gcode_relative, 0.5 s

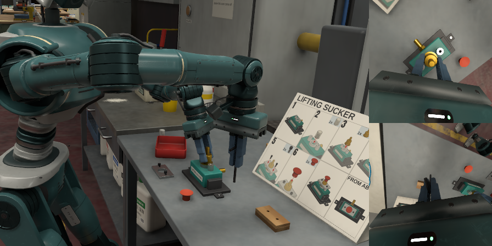R 523 -232 192, 0 1 -100, -83 56 1, 4. L 466 37 86, 29 -16 -94, -48 -88 0, 29. Base. Camera 417 -1061 547, -2 95 -31, 100 4 5

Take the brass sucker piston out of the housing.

T1 G91 G1 X0.0 Y0.0 Z0.0 A0.0 B0.0 C0.0 S0.0
T2 G91 G1 X0.0 Y-0.5 Z16.1 A0.0 B0.0 C0.0 S0.0
